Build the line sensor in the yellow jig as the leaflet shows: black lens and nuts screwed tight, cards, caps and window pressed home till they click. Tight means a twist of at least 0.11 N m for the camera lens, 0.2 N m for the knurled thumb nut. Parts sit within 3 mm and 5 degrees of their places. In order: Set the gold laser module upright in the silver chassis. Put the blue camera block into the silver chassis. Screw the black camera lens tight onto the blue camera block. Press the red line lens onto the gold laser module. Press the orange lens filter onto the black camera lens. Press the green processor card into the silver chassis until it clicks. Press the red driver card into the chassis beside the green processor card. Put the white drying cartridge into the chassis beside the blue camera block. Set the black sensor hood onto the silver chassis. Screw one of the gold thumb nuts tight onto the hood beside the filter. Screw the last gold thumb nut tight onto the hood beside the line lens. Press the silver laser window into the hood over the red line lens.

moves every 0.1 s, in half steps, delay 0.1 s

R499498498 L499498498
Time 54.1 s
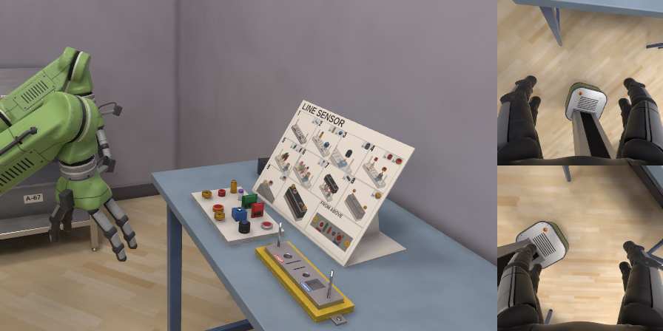C522 R435626449505599514594500466126t518426647i518574647m482574647r482426647e368597411 L411626545520598493541485410126t518574647i518426647m482426647r482574647e343598506

B503501502
B511504506
B523508511
B534512517
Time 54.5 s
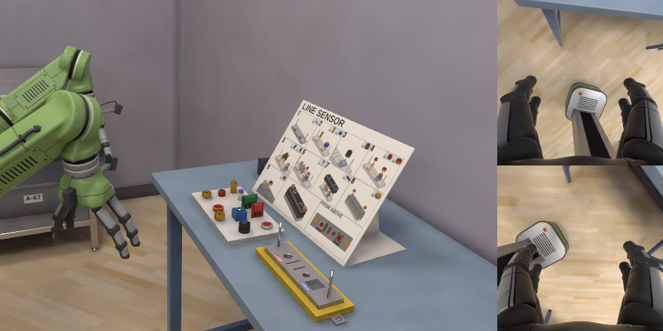C522 R437625451505599515594500467126t518426647i518574647m482574647r482426647e370597412 L411625547521598493542485411126t518574647i518426647m482426647r482574647e345598508

R508506507 B542516521
B548519524
B552520526
L497500502 B552520527
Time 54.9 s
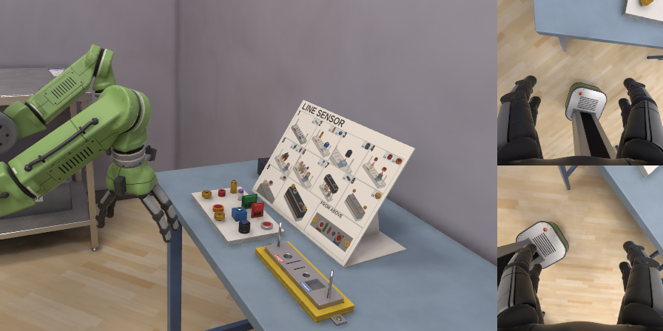C522 R455626469504599515596500473126t518426647i518574647m482574647r482426647e388597424 L423626563521598494548485413126t518574647i518426647m482426647r482574647e357598518

B549519526
B545517523
B538514519
B530511515
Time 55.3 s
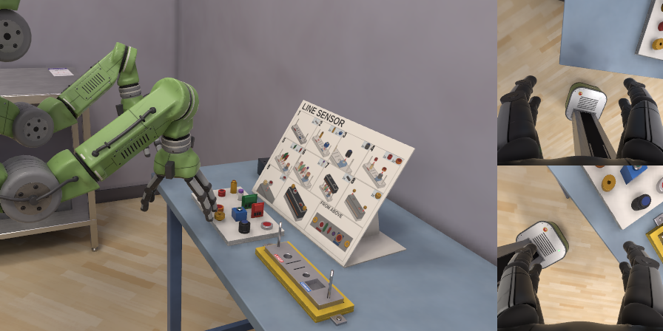C522 R472626491502599515598500480126t518426647i518574647m482574647r482426647e410597440 L434626582521598496554485417126t518574647i518426647m482426647r482574647e372598532

B519507510
B508503504
hold
hold
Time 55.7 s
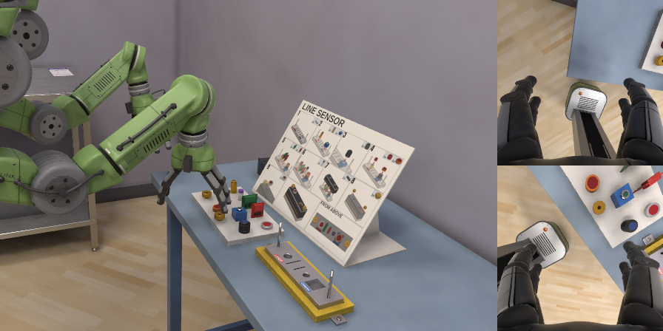C522 R478626498502599515598501483126t518426647i518574647m482574647r482426647e418597448 L437626588521598496556485419126t518574647i518426647m482426647r482574647e377598537

hold
hold
hold
hold
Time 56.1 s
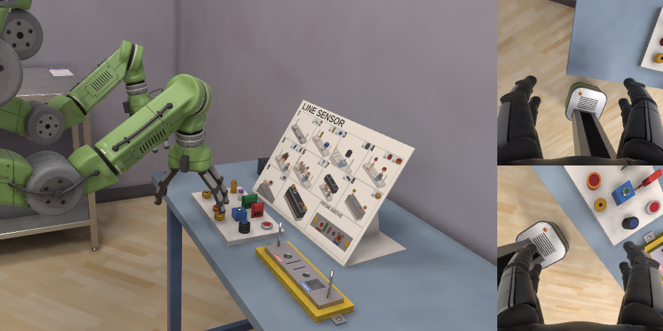C522 R477626497502599515598500483126t518426647i518574647m482574647r482426647e418597448 L437626587521598496556485419126t518574647i518426647m482426647r482574647e377598538

hold
hold
hold
R509500523501476495500t500503500i500498500m500498500r500502500
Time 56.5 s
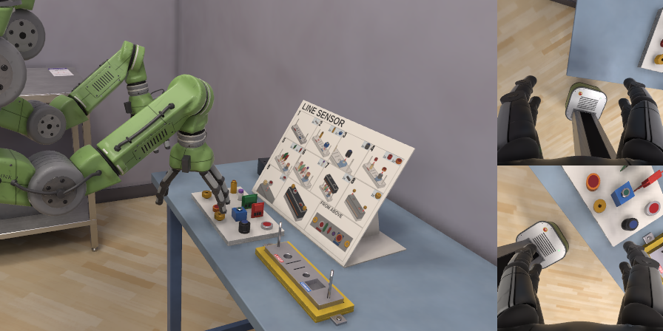C522 R477626497502599515598500483126t518426647i518574647m482574647r482426647e418597448 L437626588521598496556485419126t518574647i518426647m482426647r482574647e377598538

R522500550502452487500t500508500i500492500m500492500r500508500
R526500566503434482500t500512500i500488500m500488500r500512500
R526500568506424478500t500510500i500489500m500489500r500511500
R524500565505420476500t500507500i500489500m500489500r500511500
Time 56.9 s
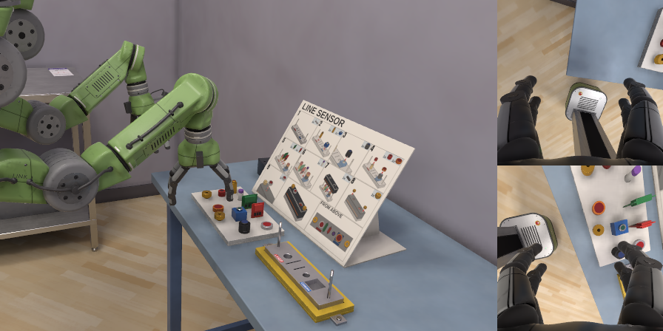C522 R482626508505598518598491520111t518437647i518563647m482563647r482437647e423597452 L437626588521598496556485419126t518574647i518426647m482426647r482574647e378598538

R522498561504420475500t500505500i500489500m500489500r500511500
R521498557503420473500t500505500i500489500m500489500r500511500e515492526
R523498556502420471500t500506500i500489500m500489500r500511500e514492524
R521498557499420470500t500507500i500489500m500489500r500511500e514494524
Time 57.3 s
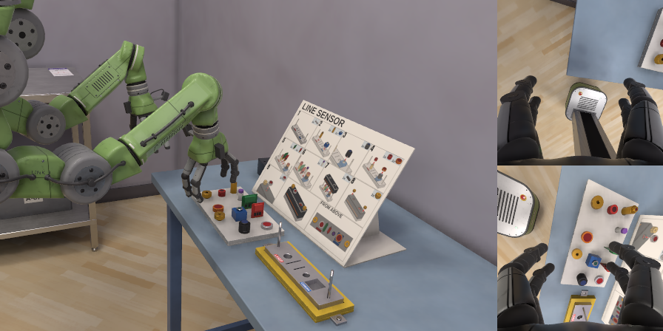C522 R487627522510597524566475571090t518444647i518550647m482550647r482450647e427596459 L437626588521598496556485419126t518574647i518426647m482426647r482574647e377598538

R520500555498422469500t500508500i500489500m500489500r500511500e513494523
R522500554498422469500t500509500i500489500m500489500r500511500e511494524
R521500552497422467500t500509500i500488500m500488500r500512500e513494523
R520498555496422465500t500509500i500488500m500488500r500512500e511490524
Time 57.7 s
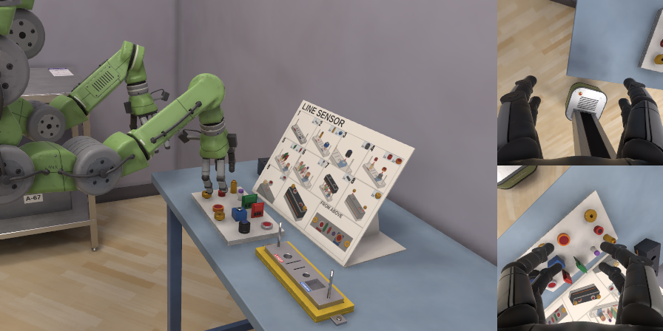C522 R492627534516594530510469594067t518455647i518537647m482537647r482463647e430594464 L437626588521598496556485419126t518574647i518426647m482426647r482574647e377598538

R522498559495424464500t500509500i500494500m500494500r500506500
R527500570495424464500t500512499i500494499m500494499r500506499
R532502579492426463500t500512499
R530504575491428461500t500503499i500493498m500493498r500507498
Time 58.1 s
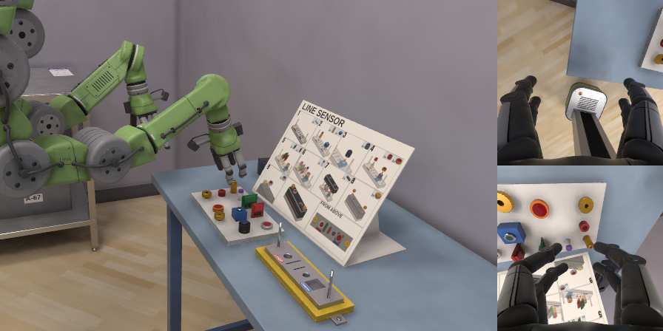C522 R498627549521591536451478584044t518468647i518527647m482527647r482473647e434591471 L437626588521598497556485419126t518574647i518426647m482426647r482574647e377598538

R524508562492430463500t500508498i500482495m500482495r500518495
R512516537495448471500t500504501i500500501m500500501r500500501
R504520511497472483500t500507499i500495499m500495499r500505499
R499514498499488491500t500500501i500509502m500509502r500491502
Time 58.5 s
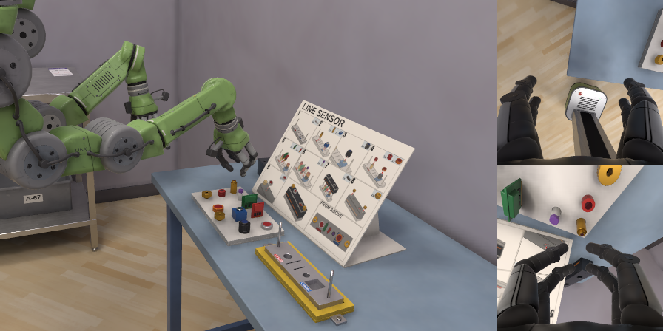C522 R503630560524588540417498556027t518476646i518519645m482519645r482481645e437588478 L437626588521598496556485419126t518574647i518426647m482426647r482574647e377598538

Ri500506501m500506501r500494501
hold
R499500498
hold
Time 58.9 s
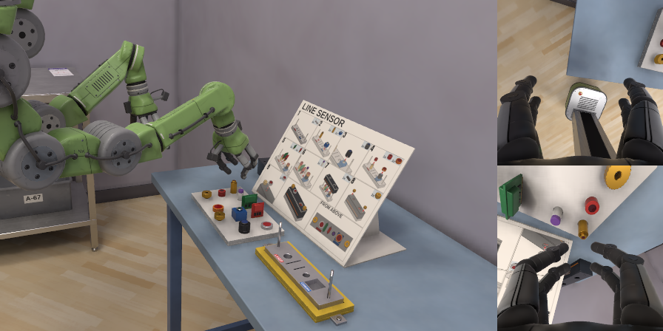C522 R503631560526588541415500553033t518476646i518524646m482524646r482476646e437590477 L437626588521598496556485419126t518574647i518426647m482426647r482574647e377598538

hold
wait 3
R498496497
R497496495
hold
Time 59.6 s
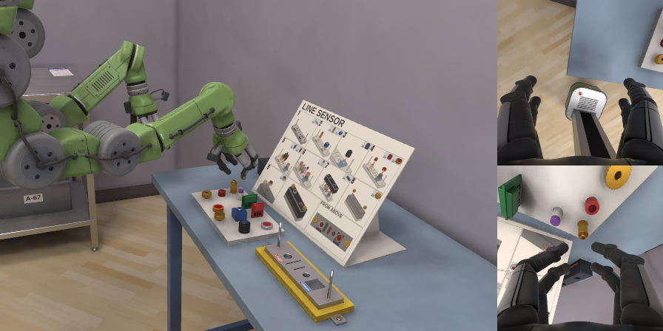C522 R503631560526588541415500553034t518476646i518525646m482525646r482475646e437590477 L437626588521598496556485419126t518574647i518426647m482426647r482574647e377598538

hold
R499498498
R499502498
R493518500
R489536502
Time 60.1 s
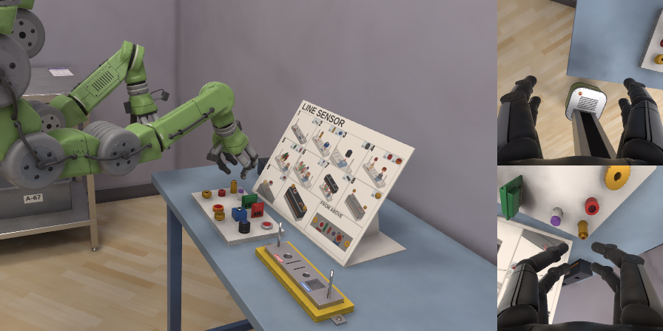C522 R503632560526588541415500553034t518476646i518525646m482525646r482475646e437590477 L437626588521598496556485419126t518574647i518426647m482426647r482574647e377598538

R493542500
R496534498
R499518498
hold
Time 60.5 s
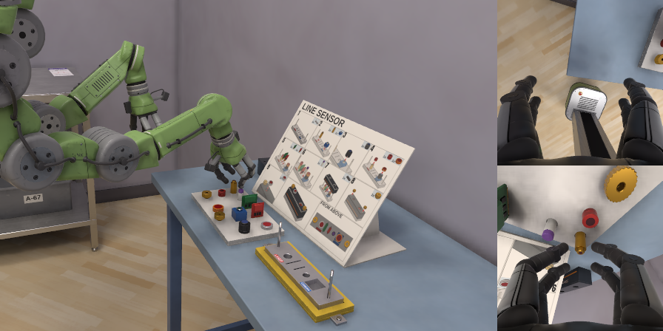C522 R501640560526588541415500553034t518476646i518525646m482525646r482475646e436593476 L437626588521598496556485419126t518574647i518426647m482426647r482574647e377598538

R499498498
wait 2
Rt500502500i500498500m500498500r500502500
Rt500508500i500492500m500492500r500508500
Rt500506500i500494500m500494500r500505500
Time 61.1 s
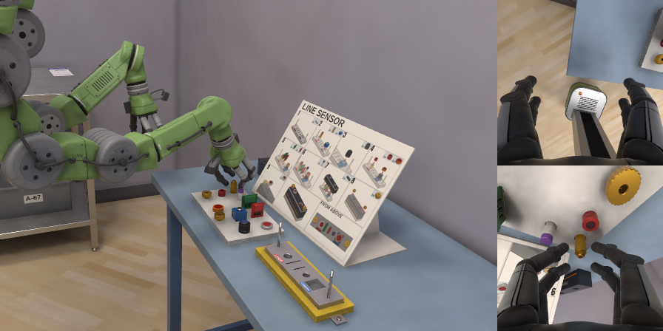C522 R501640561526588541415500553031t518477646i518524646m482524646r482476646e435594476 L437626588521598496556485419126t518574647i518426647m482426647r482574647e377598538

Rt500507498i500490497m500490497r500510497
Rt500501500i500499500m500499500r500501500
Rt500504501i500497501m500497501r500503501
hold
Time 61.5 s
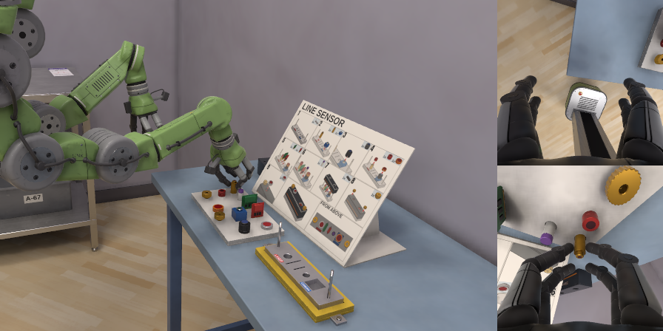C522 R501640561526588541415500553018t518483646i518517645m482516645r482483645e435594476 L437626588521598496556485419126t518574647i518426647m482426647r482574647e377598538

Ri500496501m500497501r500503501
Rt500507497i500490496m500490496r500510496
Rt500510495i500486493m500487494r500513494
R498496497t500505497i500493496m500495497r500505497
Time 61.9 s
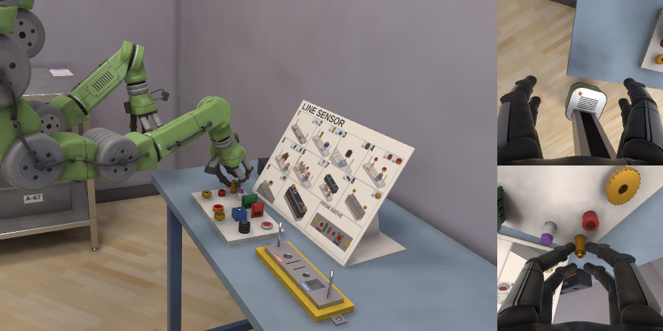C522 R501640560526588541415500553013t518486647i518515646m482510645r482490645e435593476 L437626588521598496556485419126t518574647i518426647m482426647r482574647e377598538

R498480497t500503498i500496498m500503501r500497501
R499466498t500502499
R499460498t500503499
R498462497t500504498i500494498m500499500r500501500
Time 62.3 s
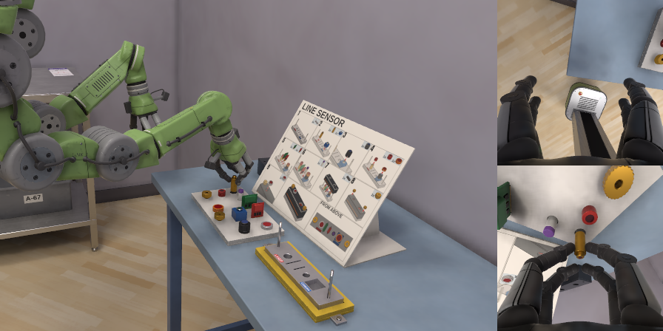C522 R501636560526588541415500553014t518486646i518515646m482510644r482490644e436593476 L437626588521598496556485419126t518574647i518426647m482426647r482574647e377598538

R498474497t500505498
Rt500506498i500493498m500498499r500502499
hold
Ri500492498m500499500r500501500
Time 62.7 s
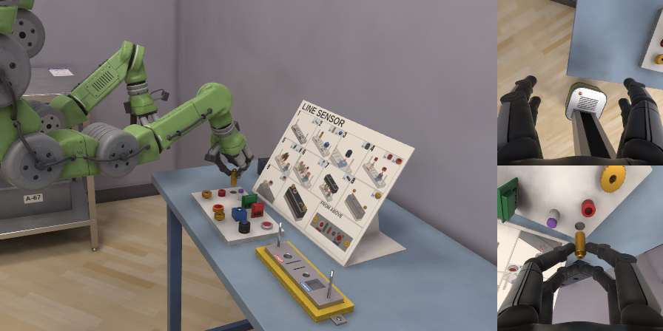C522 R501632560526588541415500553013t518487646i518515646m482508644r482491644e436591477 L437626588521598496556485419126t518574647i518426647m482426647r482574647e377598538

R499498498
hold
Rt500504499i500493498m500501501r500499501
Ri500494498
R500496496t500503499i500495498m500502501r500498501
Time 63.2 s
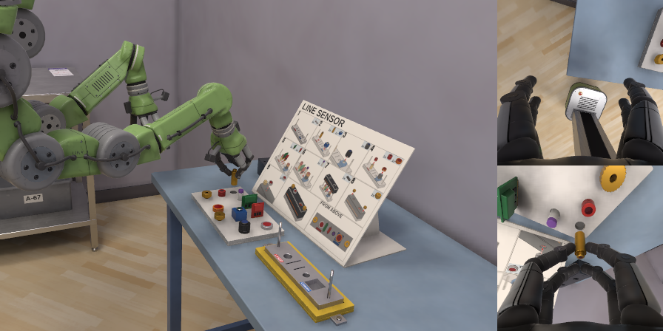C522 R501632561526588541415500553013t518486646i518515646m482508644r482492644e436591477 L437626588521598496556485419126t518574647i518426647m482426647r482574647e377598538

R501488490499504503500m500502500
R506478478498512504500i500496498r500498500
R517472449496520505500
R526470420497526506500i500496499
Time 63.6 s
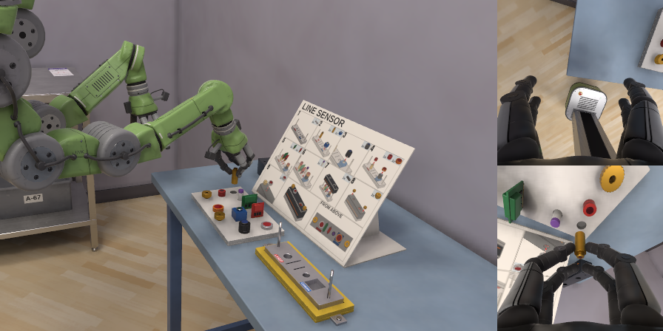C522 R502630559526588539418499557013t518486646i518515646m482510645r482490645e436590477 L437626588521598496556485419126t518574647i518426647m482426647r482574647e377598538

R530472409497528506500i500495499
R530478409495530507500t500505498i500493497m500498499r500502499
R531482413495532507500t500506498i500491497m500496499r500504499
R532482415495534507500i500490496m500495498r500505498
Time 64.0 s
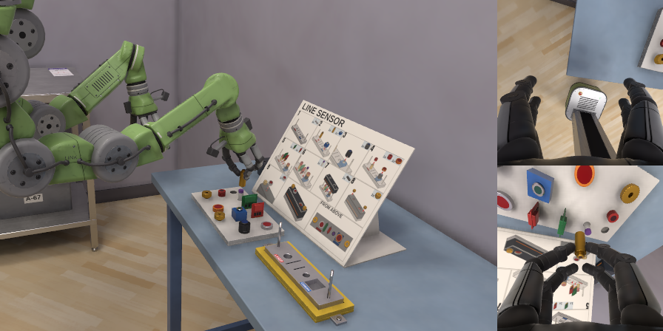C522 R509624538529591530433497574013t518486646i518515646m482510644r482490644e437590469 L437626588521598496556485419126t518574647i518426647m482426647r482574647e377598538

R528484417494536506500t500508497i500489496m500495498r500505498
R526484418493538504500
R526484420495538503500
R527482422497538502500i500490497m500498500r500502500
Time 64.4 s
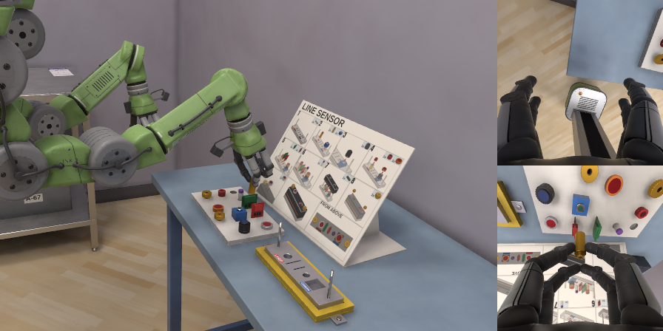C522 R515621523532593520452497588012t518487646i518514646m482506643r482493643e438589465 L437626588521598496556485419126t518574647i518426647m482426647r482574647e377598538

R527484422497538502500t500506498i500491497m500499500r500501500
R527484422496538500500
R527484422495538499500t500505498i500492497m500501500r500500501
R525484423496538498500i500493498m500501501r500499501
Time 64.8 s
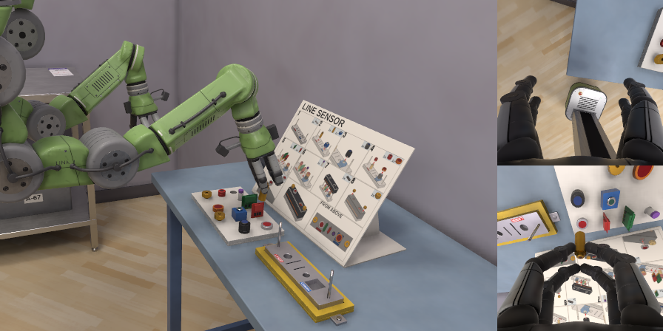C522 R521618506535593509478499598012t518487646i518515646m482507644r482493644e440589461 L437626588521598496556485419126t518574647i518426647m482426647r482574647e377598538

R527484422498536497500t500504499i500494498m500502501r500498501
R527484422497536495500i500495498m500502501
R526490425497536495500t500503499m500503501r500497501
R525498428499536494500i500496499m500503501r500497501
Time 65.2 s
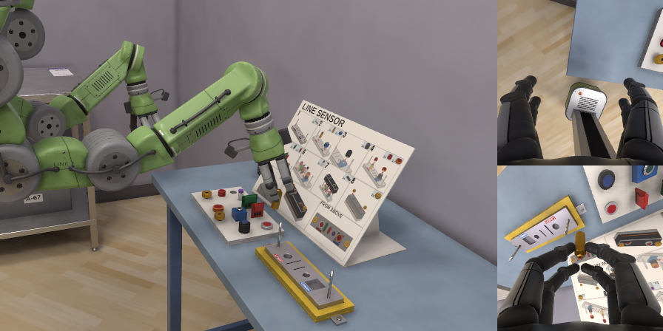C522 R528615489538592497506501600013t518486647i518515646m482508644r482491645e442588457 L437626588521598496556485419126t518574647i518426647m482426647r482574647e377598538

R521512437499536491500t500502499i500497499m500503501r500497501
R516528447498536489500
R511552459498536489500
R507570473499532491500t500503499i500496499m500499500r500500499
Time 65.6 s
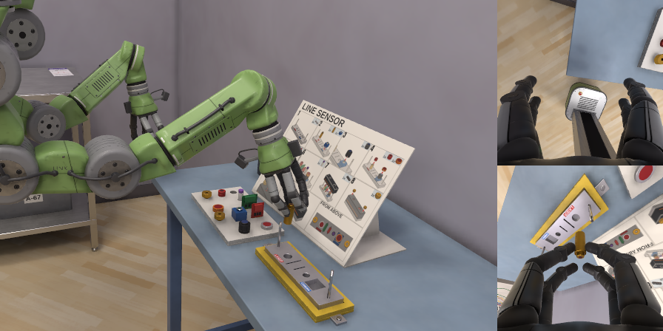C522 R533617475541590486532500595014t518486647i518515647m482512646r482488646e442591455 L437626588521598496556485419126t518574647i518426647m482426647r482574647e377598538

R504570486500522493500t500504498i500495498m500498499r500502499
R500556496500512496500i500494498
R497532499t500505499i500493498m500498499r500502500
R497510499t500506498i500492497m500497499r500504499
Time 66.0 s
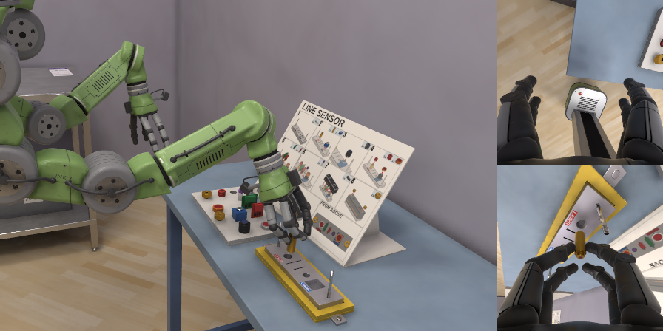C522 R534632471542588478549498587013t518486646i518515646m482510645r482489645e441598454 L437626588521598496556485419126t518574647i518426647m482426647r482574647e377598538

R497500499i500491497m500496499
Rt500505498i500492497m500498499r500501499
Rt500503499i500494498m500501501r500498501e494480497
Ri500496498m500503501r500497501e494480497
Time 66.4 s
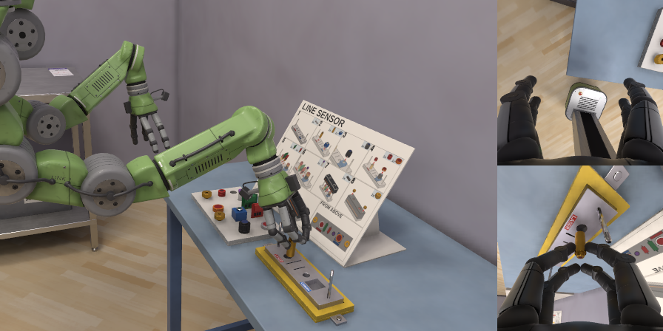C522 R534633472543588478549498587012t518487647i518515646m482507644r482492644e440599454 L437626588521598496556485419126t518574647i518426647m482426647r482574647e377598538

Rt500502499i500496499m500504501r500497501
Ri500497499m500504501r500497501
hold
Rt500503499i500495498m500500501r500499500
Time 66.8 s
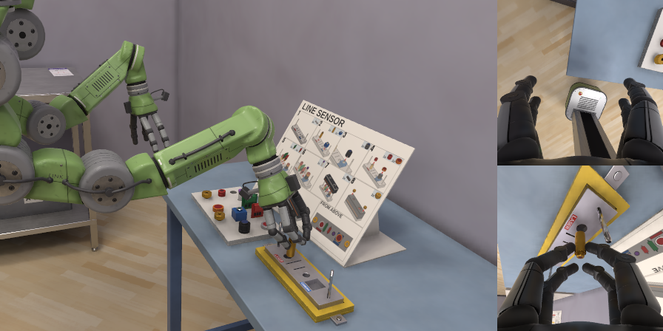C522 R534633472543588478549498587013t518486647i518515647m482511645r482489645e440597454 L437626588521598496556485419126t518574647i518426647m482426647r482574647e377598538

Rt500504499i500494498m500497499r500502499
R498498501t500505499i500493498r500503499
hold
Rt500504498i500494498r500501500
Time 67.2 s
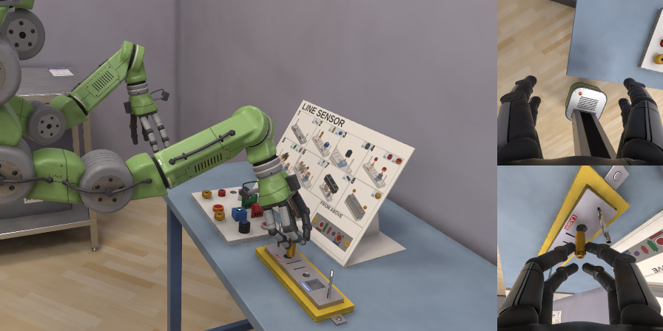C522 R534633472543588478549498587013t518486647i518515646m482510645r482490645e440597454 L437626588521598496556485419126t518574647i518426647m482426647r482574647e377598538

Rt500503499i500495499m500501501r500499501
Rt500502499i500496499m500502501r500497501
R496500500i500497499m500503501r500497501
R493500504t500502499i500498499m500503501
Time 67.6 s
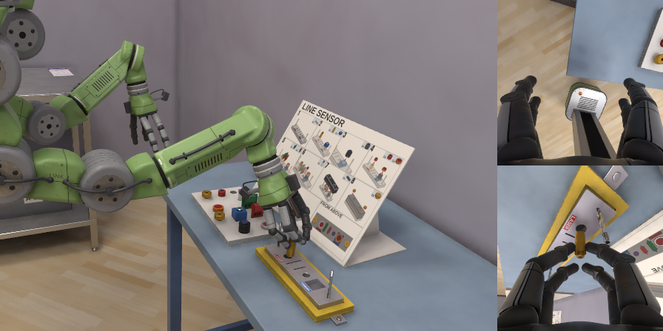C522 R534633472543588478549498587013t518486647i518515647m482510645r482490645e440597454 L437626588521598496556485419126t518574647i518426647m482426647r482574647e377598538

R494500506r500498500
hold
R497498499r500499500
Ri500497499m500499499r500501500
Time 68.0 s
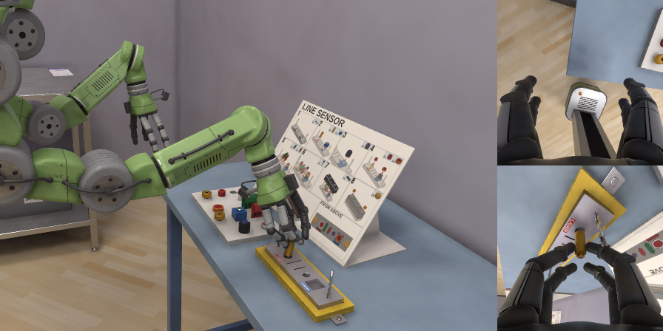C522 R534633473543588478549498587013t518487647i518515647m482513646r482487646e439597454 L437626588521598496556485419126t518574647i518426647m482426647r482574647e377598538

Rt500499501i500500501m500501501r500500501
Ri500500501m500501501
Rt500499500
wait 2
Rt500495500i500505500m500505500r500495500
Rt500489500i500510500m500510500r500489500
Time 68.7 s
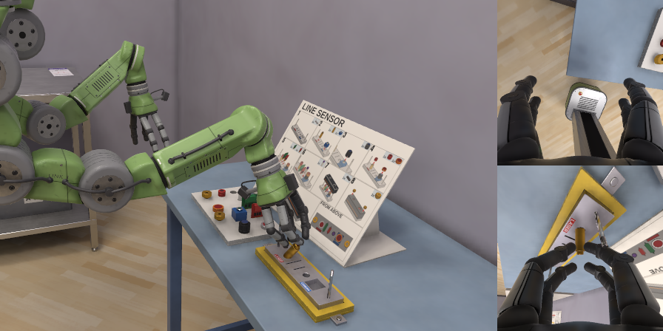C522 R533633473543588478549498587011t518487646i518514647m482514647r482487647e439597454 L437626588521598496556485419126t518574647i518426647m482426647r482574647e377598538

Rt500489500i500511500m500511500r500489500
hold
hold
hold
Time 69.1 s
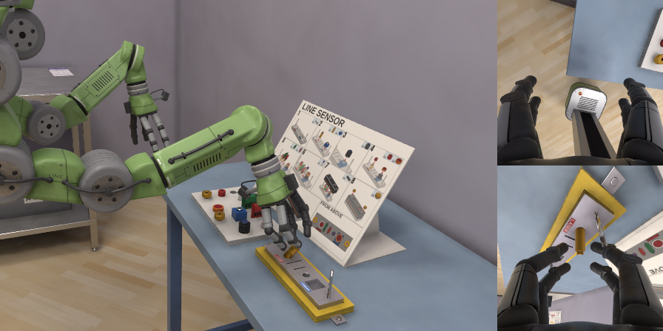C522 R533633473543588478549498587034t518475646i518525647m482525647r482475647e439597454 L437626588521598496556485419126t518574647i518426647m482426647r482574647e377598538

R501502497503500505500
R506508494509500516500
R509510492514500524500
R512510493514500529500
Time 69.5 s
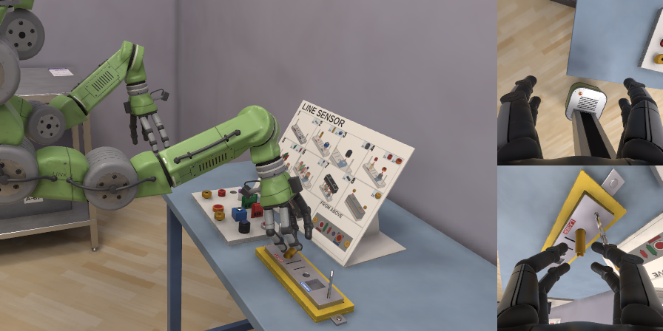C522 R534635472536592482549499587035t518475646i518525647m482525647r482475647e442596454 L437626588521598496556485419126t518574647i518426647m482426647r482574647e377598538

R510508494514500529500
R509508492515500526500
R508508491515500526500
R508508491515500526500
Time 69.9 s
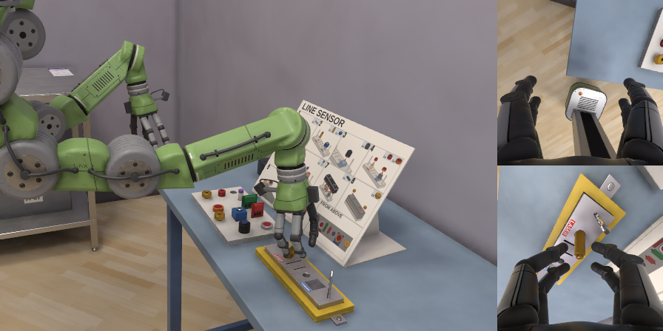C522 R537638471513599493549500587035t518475646i518525647m482525647r482475647e455587453 L437626588521598496556485419126t518574647i518426647m482426647r482574647e377598538

R508506493512500521500
hold
R499500498
R497498499500500500500
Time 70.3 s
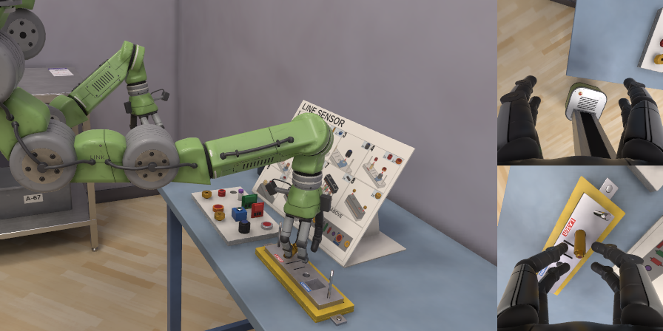C522 R538639471503600498549500587035t518475646i518525647m482525647r482475647e461583452 L437626588521598496556485419126t518574647i518426647m482426647r482574647e377598538

R497498499
hold
hold
hold
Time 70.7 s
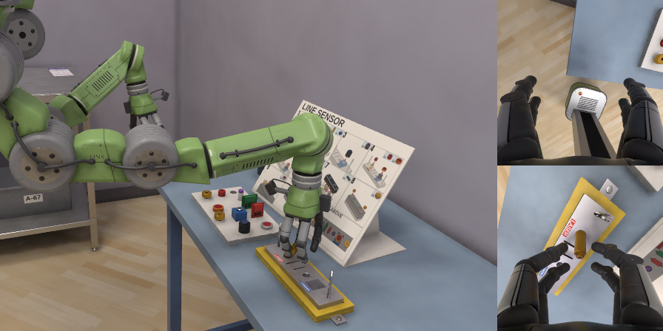C522 R538639471503600498549500587035t518475646i518525647m482525647r482475647e461583452 L437626588521598496556485419126t518574647i518426647m482426647r482574647e377598538

Rt500505500i500494500m500494500r500505500
hold
Rt500505500i500494500m500494500r500505500
Rt500505500i500494500m500494500r500506500
Rt500505500i500494500m500494500r500505500
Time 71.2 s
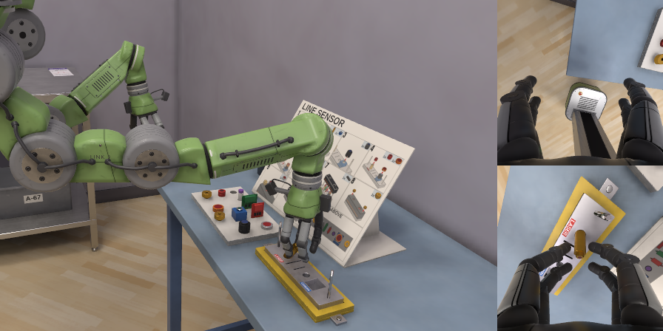C522 R538639471503600498549500587024t518480646i518520647m482520647r482479647e461583452 L437626588521598496556485419126t518574647i518426647m482426647r482574647e377598538

Rt500505500i500494500m500494500r500506500
Rt500505500i500494499m500494499r500506499
Rt500499500i500499499m500494500r500506500
Rt500499500m500494500r500505500
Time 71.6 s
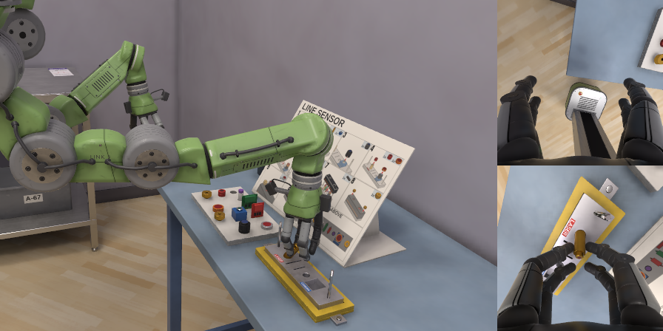C522 R538639471503600498549500587015t518484647i518515648m482513647r482486647e461583452 L437626588521598496556485419126t518574647i518426647m482426647r482574647e377598538

Rm500495500r500505500
Rm500494500r500505500
Rr500505500
Rt500510496i500487495m500488494r500511494
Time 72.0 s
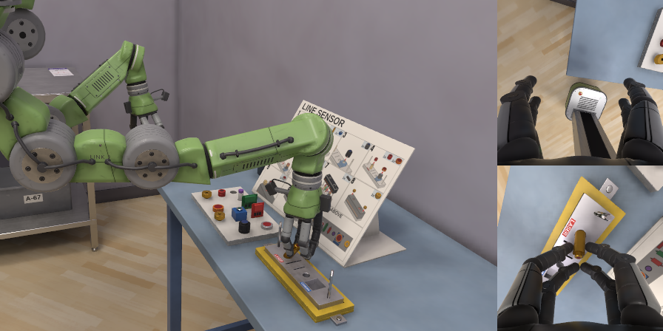C522 R538639471503600498549500587017t518483647i518515647m482507647r482492647e461583452 L437626588521598496556485419126t518574647i518426647m482426647r482574647e377598538

Rt500519492i500474488m500476485r500523486
Rt500525487i500466480m500468476r500532477
Rm500469478r500531479
R499496498i500466480
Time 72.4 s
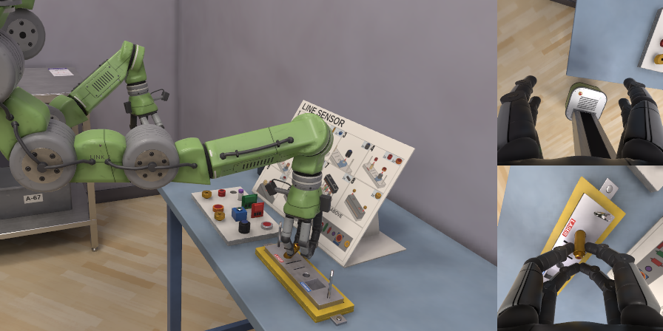C522 R538639471503600498549500587012t518486646i518513646m482504646r482494645e461583452 L437626588521598496556485419126t518574647i518426647m482426647r482574647e377598538

R501492497m500469479r500531480
R497490499496500493500e492496502 Le501502502
R490488503490500483500
R485490506484500477500
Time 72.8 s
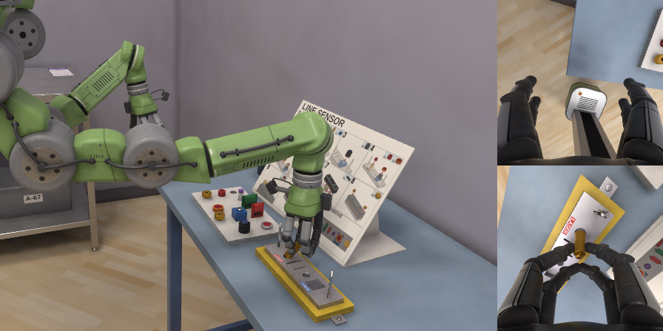C522 R538638471505600497549500587012t518486646i518513646m482504645r482494645e460582452 L437626588521598496556485419126t518574647i518426647m482426647r482574647e377598538

R483490507482500473500
R486490508482500473500
R487492505482500473500
R489492504482502473500
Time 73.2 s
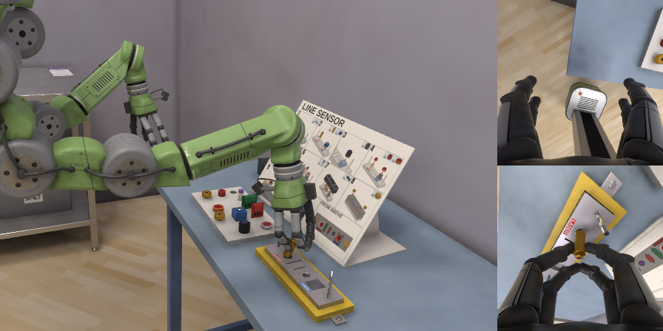C522 R536636472524596485549501587012t518486646i518513646m482504645r482494645e450589454 L437626588521598496556485419126t518574647i518426647m482426647r482574647e377598538

R487492505482502473500
R490492506486500480500
R493494504494500490500
hold
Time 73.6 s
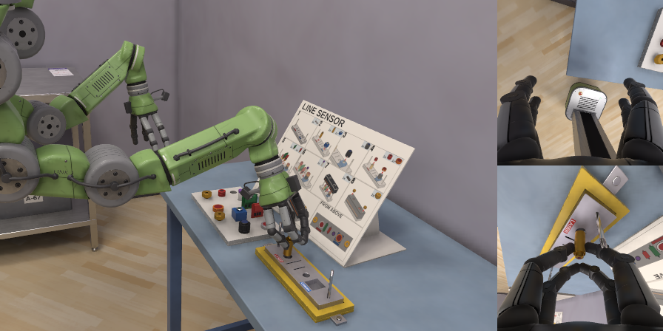C522 R534634473540588474550503587012t518486646i518513646m482504645r482494645e441595455 L437626588521598496556485419126t518574647i518426647m482426647r482574647e377598538

hold
hold
hold
hold
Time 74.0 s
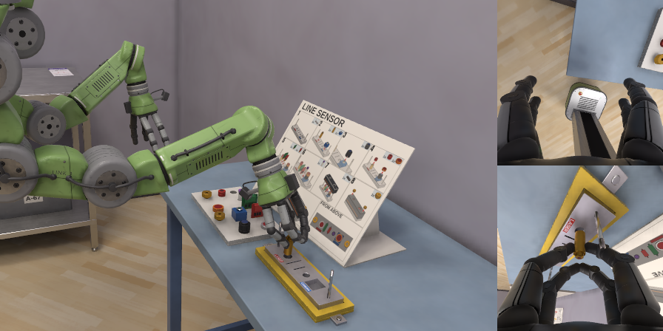C522 R534634473542587473550502586011t518486646i518513646m482504645r482494645e440595456 L437626588521598496556485419126t518574647i518426647m482426647r482574647e377598538

R497502499495500496500
R497508499493500492500
R497512499
R497514499
